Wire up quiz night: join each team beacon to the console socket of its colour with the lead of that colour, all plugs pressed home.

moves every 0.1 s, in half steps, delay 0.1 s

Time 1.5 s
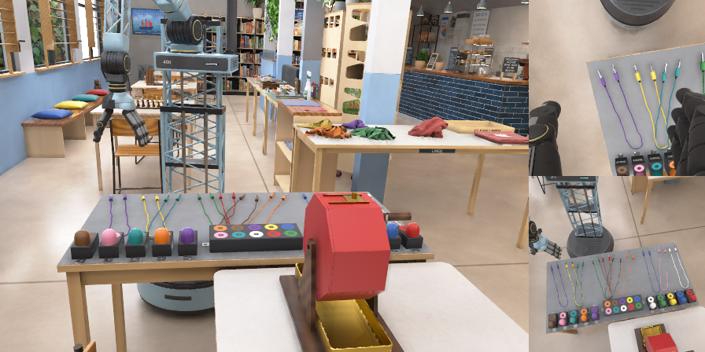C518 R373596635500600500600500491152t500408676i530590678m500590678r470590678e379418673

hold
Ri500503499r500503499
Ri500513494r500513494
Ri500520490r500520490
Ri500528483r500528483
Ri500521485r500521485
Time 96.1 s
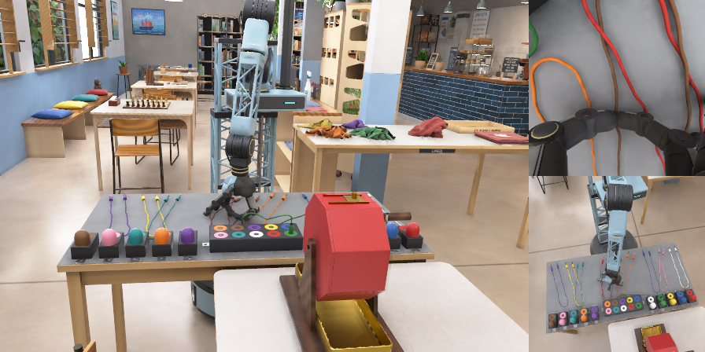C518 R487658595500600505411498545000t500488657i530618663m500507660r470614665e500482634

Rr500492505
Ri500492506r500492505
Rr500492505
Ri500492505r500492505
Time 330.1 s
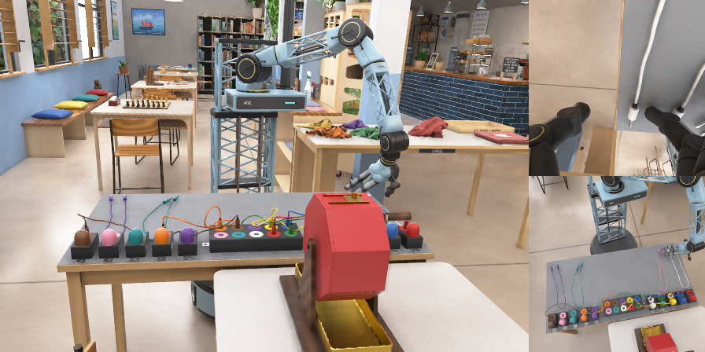C518 R632652659500591542401504490076t500450675i530625657m500550678r470625657e598494686

hold
R500502500500500500500t500505495m500496499
R497504500500500506500t500508490m500493494
R492508503499500510500t500511485m500490489
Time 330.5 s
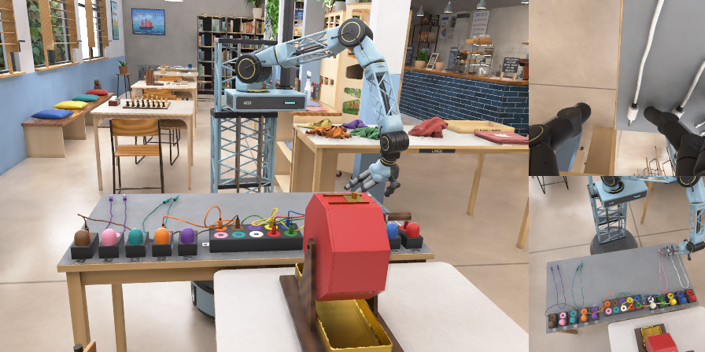C518 R632652659499591542401504490071t500453673i530625657m500548678r470625657e598494686

R486516507497500513500t500511486m500490485
R481518507498500511500t500509491m500491488
R482516506m500491493
R484510500m500490497
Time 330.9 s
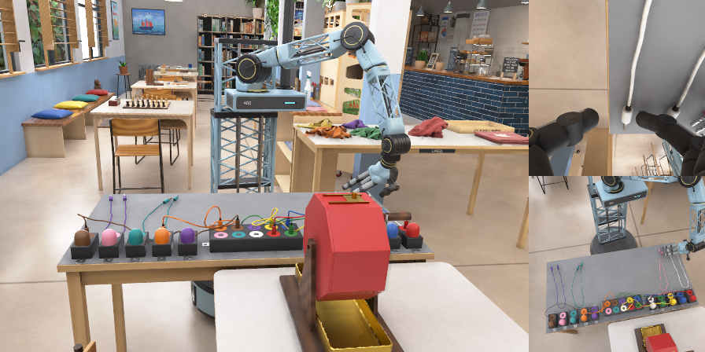C518 R629655660492591541401495490044t500466658i530625657m500534662r470625657e601498689

R484508500t500502500m500490499
R486506498t500503501m500494499
R489504498t500505502m500495500
R493502499t500506501
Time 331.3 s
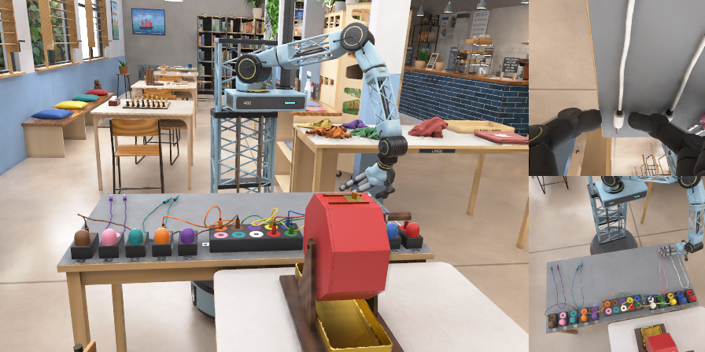C518 R626657660491591541401495490030t500470657i530625656m500524660r470625657e601498688

hold
R497502500t500503500
Rt500503500
Rt500500499i500499501m500496498r500499501
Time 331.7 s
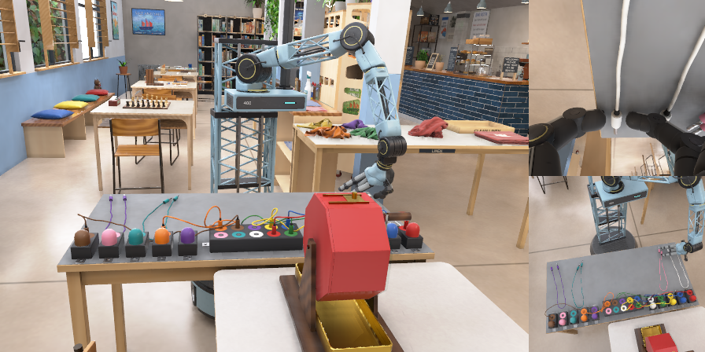C518 R625657660491591541401495490024t500474658i530625656m500522660r470625657e601498688

Rt500505497i500494505m500488494r500495504
Rt500510495i500493506m500481490r500493506
Rt500509496i500493506m500485493r500493506
R500504500t500504499i500493506m500496500r500492506
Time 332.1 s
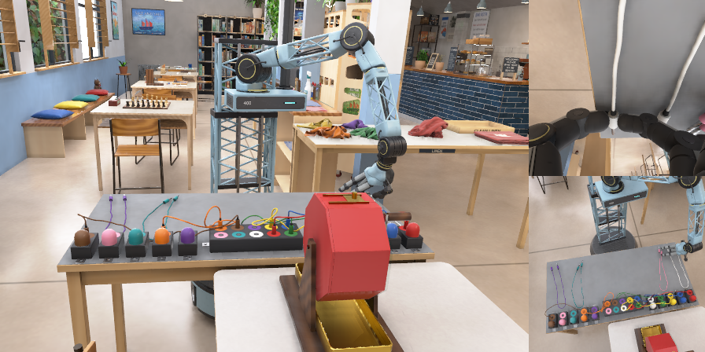C518 R625657660491591541401495490008t500479656i530623658m500510654r470619662e601498688

R500506500t500503500i500492506m500499502r500492506
R500508500r500492506
R500510500500502497500t500504500m500497500r500492505
Rt500504500m500496500r500492505
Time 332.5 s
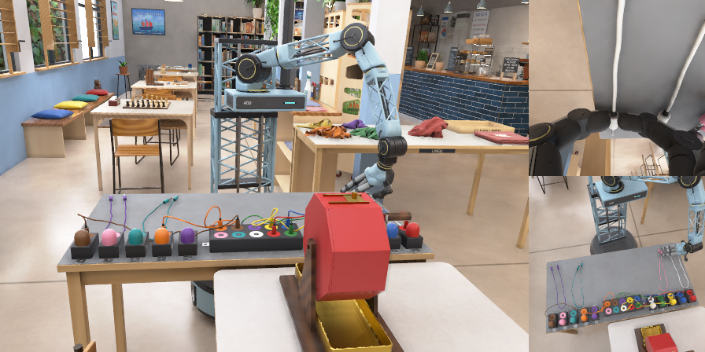C518 R625657659490591541401494490007t500480656i530623658m500511657r470611668e601499689

Rm500495499
Rr500495503
Rr500496502
hold
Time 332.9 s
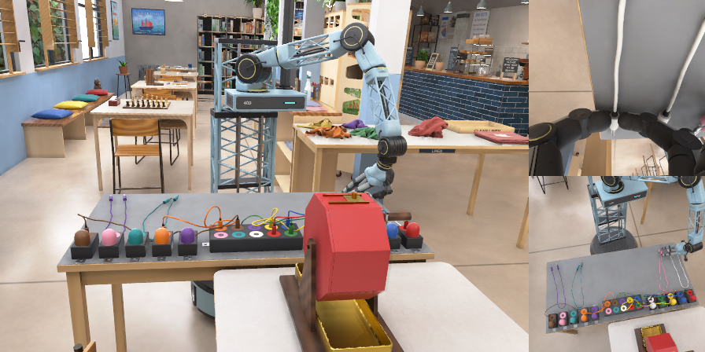C518 R625657659491591540401494491007t500481656i530623658m500511658r470603673e601499689

R499508502503500497500
Rr500497501
hold
R499504502m500494497r500497501
R499498502r500496501
R499488502
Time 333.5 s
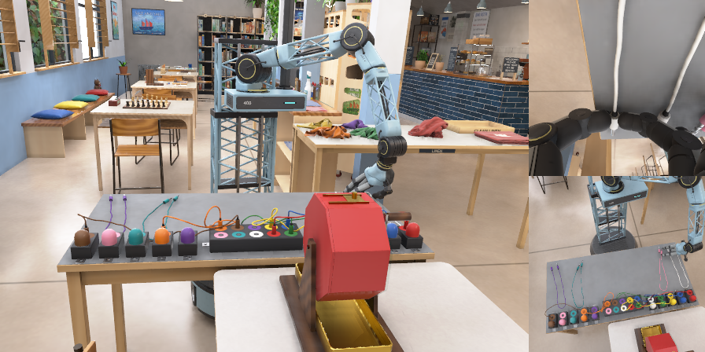C518 R625657659491591541401494491007t500481657i530622658m500511658r470597675e601499689

R499476502t500505499i500492506m500493497
R500466500t500504499i500492506m500494498
R500464500i500492505
R500474500t500504498i500492505m500494497
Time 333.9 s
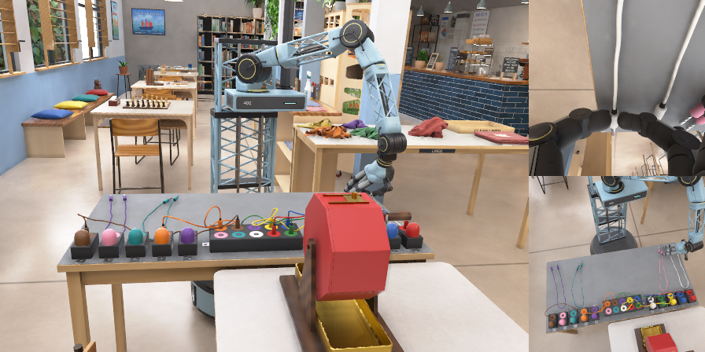C518 R625653660492591541401495491006t500481658i530615664m500511659r470594676e600495689

Rt500505498i500492505m500493497
Ri500493504
Ri500493504m500493496
Ri500494504
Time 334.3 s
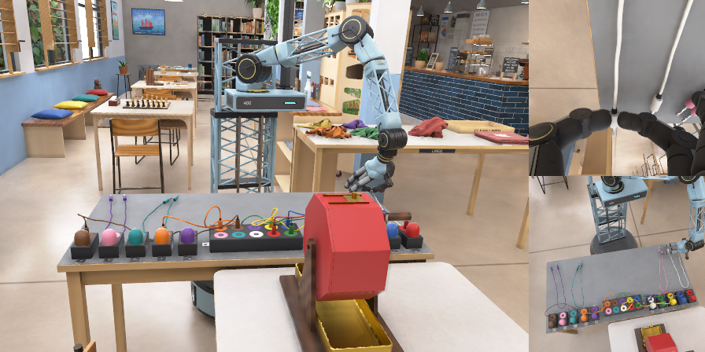C518 R625650660492591541401495491006t500481658i530604671m500511660r470594676e599492689

R492492493499500502500
R477474478491504508500t500506497i500494503m500492495
R461454459484506513500i500494503
R449442449479508516500
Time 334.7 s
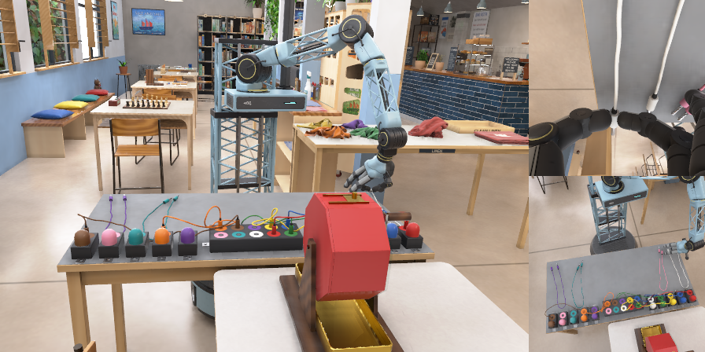C518 R622647656490592538401492493006t500481658i530598675m500511659r470594676e599488692

R445444445477508515500e502458544
R451456453479506509500
R457468461479502503500
R460474460479500500500
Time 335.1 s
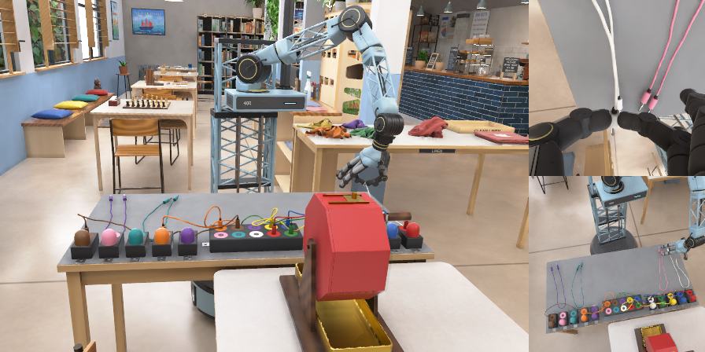C518 R613637647484595527401484499006t500481658i530595676m500511659r470594676e599482697

R456474459477500499500
R457474461479502497500
R457476461479502497500
R459476459477502496500
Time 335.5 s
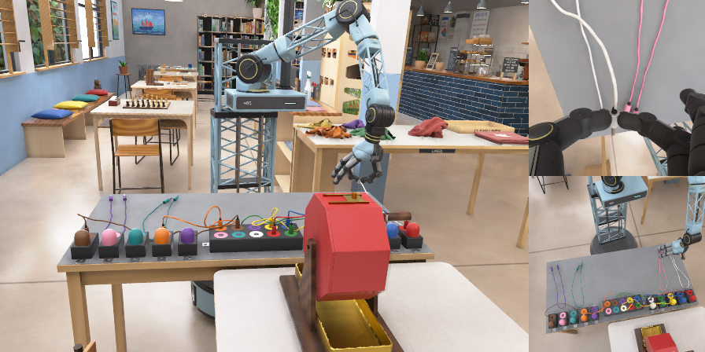C518 R604632639486598512401485502006t500481658i530594676m500511659r470594676e596474701

R456476459478502495500
R456474459480502493500
R456476459480502493500
R459476459480504493500
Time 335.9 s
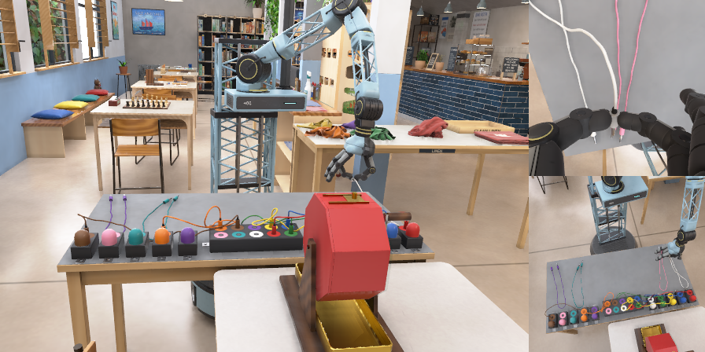C518 R595628630489599498401489505006t500481658i530594676m500511659r470594676e591467701

R457476461481506492500
R457474461481506489500
R456476459481506489500
R459478462482506487500
